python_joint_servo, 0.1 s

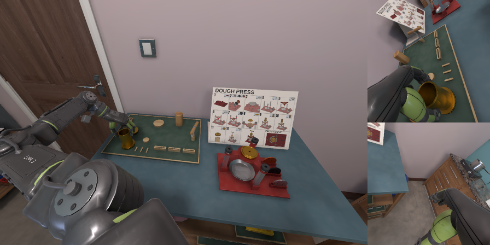R joints 61 69 -34 127 -110 95 -133, 422 -294 252, 0 0 -100, 100 0 0, 96, tips 15 -12 123, 21 106 124, 4 106 125, -13 107 122, -28 104 102. L joints 108 122 -105 74 117 -79 -78, 171 666 88, 0 1 -100, -89 46 0, 56, tips 15 -11 124, 24 -82 125, 6 -82 125, -10 -40 66, -21 -39 60. Torso joints 412. Base. Head 51 38. Camera 74 68 573, 50 61 -62, 77 -63 0
right.servo_j([1.066, 1.199, -0.597, 2.220, -1.928, 1.659, -2.324])
right.gripper.move(0.096)
right.move_thumb(0.015, -0.012, 0.123)
right.move_index(0.021, 0.106, 0.124)
right.move_middle(0.004, 0.106, 0.125)
right.move_ring(-0.013, 0.107, 0.122)
right.move_little(-0.028, 0.104, 0.102)
left.servo_j([1.884, 2.124, -1.829, 1.287, 2.037, -1.372, -1.369])
left.gripper.move(0.056)
left.move_thumb(0.015, -0.011, 0.124)
left.move_index(0.024, -0.082, 0.125)
left.move_middle(0.006, -0.082, 0.125)
left.move_ring(-0.010, -0.040, 0.066)
left.move_little(-0.021, -0.039, 0.060)
torso.move(0.412)
base.move(0.000, 0.000, 0.000)
head.move(0.886, 0.665)

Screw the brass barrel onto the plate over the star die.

left.servo_j([1.883, 2.125, -1.828, 1.288, 2.036, -1.373, -1.369])
left.gripper.move(0.050)
left.move_thumb(0.015, -0.017, 0.124)
left.move_index(0.024, -0.081, 0.126)
